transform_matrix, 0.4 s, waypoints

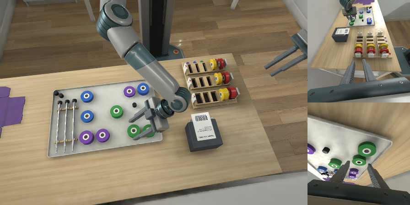R 781 -287 40, 4 -67 -74, 100 7 -1, 69. L 682 314 166, 9 -66 -74, -99 -12 -1, 28. Base. Camera 1021 -265 786, -42 10 -90, 20 98 2
right matrix: -0.060 0.997 0.044 0.781 0.739 0.074 -0.670 -0.287 -0.671 -0.008 -0.741 0.040; gripper: 0.069
left matrix: 0.088 -0.992 0.086 0.682 -0.739 -0.122 -0.663 0.314 0.668 -0.005 -0.744 0.166; gripper: 0.028
base: 0.000 0.000 0.000

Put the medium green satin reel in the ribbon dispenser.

right matrix: -0.059 0.997 0.045 0.781 0.738 0.075 -0.670 -0.287 -0.672 -0.006 -0.741 0.021
